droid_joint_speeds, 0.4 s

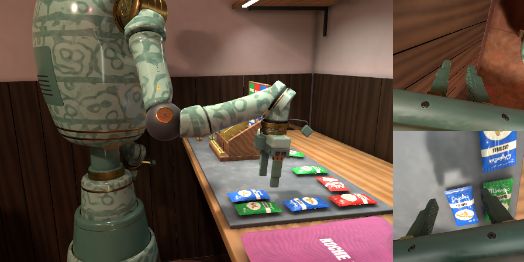R joints -13 27 36 103 85 -138 58, 229 -523 872, -7 5 -100, -51 -86 -1, 69. L joints 5 16 -67 70 17 -103 65, 205 230 646, 16 58 -80, -57 -61 -56, 26. Torso joints 424. Base. Camera -414 -1008 1179, 62 75 -22, 77 -64 -2

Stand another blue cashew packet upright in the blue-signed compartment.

[0.07, -0.10, -0.08, -0.29, -0.46, 0.47, -0.44, 0.37, 0.00, 0.00, 0.00, 0.00, 0.00, 0.00, 0.00, 0.76, 0.000, 0.000, 0.000, 0.000]
